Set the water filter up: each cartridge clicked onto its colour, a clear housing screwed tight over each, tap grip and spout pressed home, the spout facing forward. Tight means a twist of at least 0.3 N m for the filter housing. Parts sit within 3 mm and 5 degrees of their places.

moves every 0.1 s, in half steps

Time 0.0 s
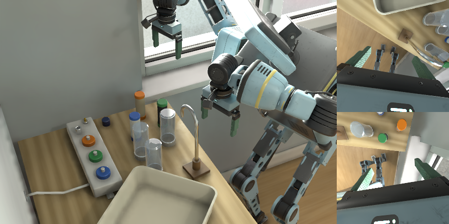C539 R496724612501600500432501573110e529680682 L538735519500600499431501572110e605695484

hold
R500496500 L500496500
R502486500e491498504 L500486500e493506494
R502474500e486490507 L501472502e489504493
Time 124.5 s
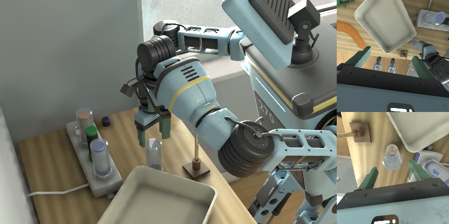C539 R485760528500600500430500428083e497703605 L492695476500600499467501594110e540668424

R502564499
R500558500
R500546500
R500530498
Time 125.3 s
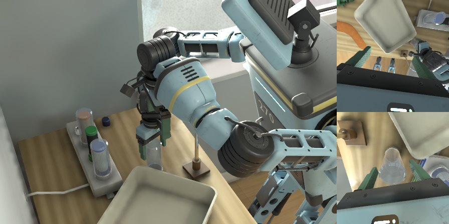C539 R485773528500600500430500428083e498710604 L492695476500600499467501594110e540669424

hold
R500500500
hold
hold
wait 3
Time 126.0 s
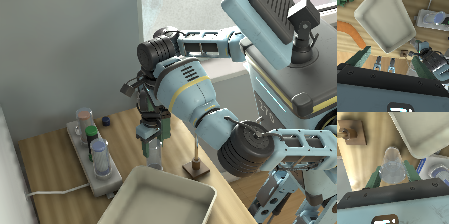C539 R485773528500600500430500428057e498709604 L492695476500600499467501594110e540669424

R498482500500488500500
R494460501500476500500
R481440504500470500500e495464503
R470432507500466500500
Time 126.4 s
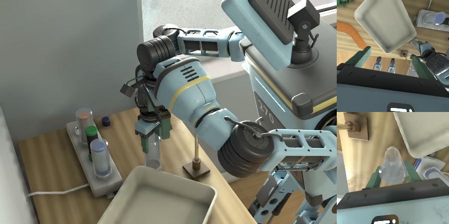C539 R483765529500600500442500419057e497705604 L492695476500600499467501594110e540669424

R456430510500464500500
R448430511500462500500
R444432512500462500500
R440434513502460500500
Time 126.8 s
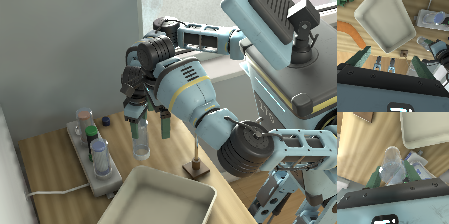C539 R472750531500600500467500406057e497698604 L492695476500600499467501594110e540669424

R437436514502460500500
R440438513500462500500
R439436515500462500500
R439436515500462500500e494466480
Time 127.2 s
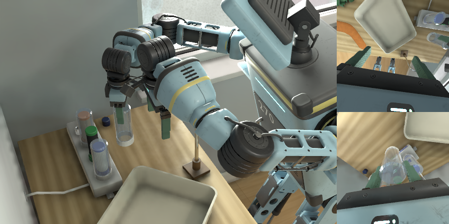C539 R458736534500600500496500400057e495692601 L492695476500600499467501594110e540669424

R438438512500462500500e494464474
R438442512500462502500
R440452513500464502500
R443462513502466500500
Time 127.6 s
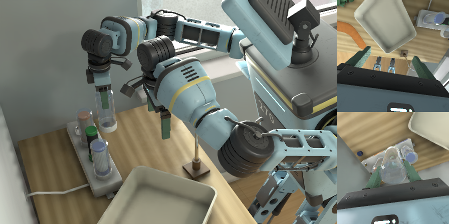C539 R445723537500600500524500403057e494686594 L492695476500600499467501594110e540669424

R455476510502470500500
R470490507500476502500
R485496505500486502500
R496498501
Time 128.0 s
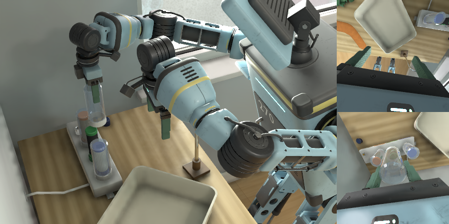C539 R437720539500600500541500409057e493684590 L492695476500600499467501594110e540669424

hold
hold
hold
R485510492
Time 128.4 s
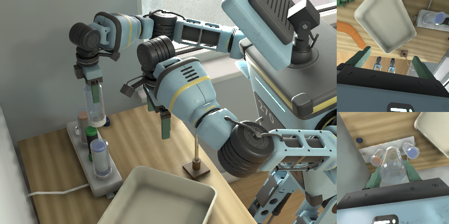C539 R437720539500600500541500409057e493684589 L492695476500600499467501594110e540669424

R474520488
R475528486
R480532489
R487548495500490500500
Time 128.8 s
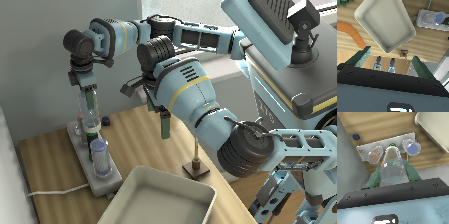C539 R432726536500600500541500409057e491686584 L492695476500600499467501594110e540669424

R496560499500482500500
R500566500500478500500e500526510
R500558500500480500500
R500534500500488500500
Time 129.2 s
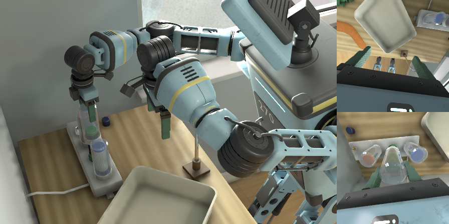C539 R432739536500600500554500416057e491692585 L492695476500600499467501594110e540669424

hold
hold
hold
R500532500
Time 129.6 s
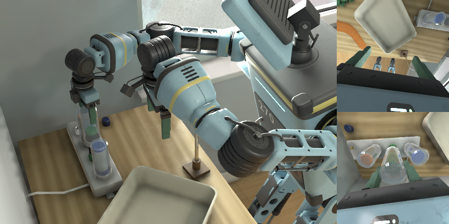C539 R432741536500600500556500417057e491692585 L492695476500600499467501594110e540669424

R500562500
R500568500
R500554498
R502540499
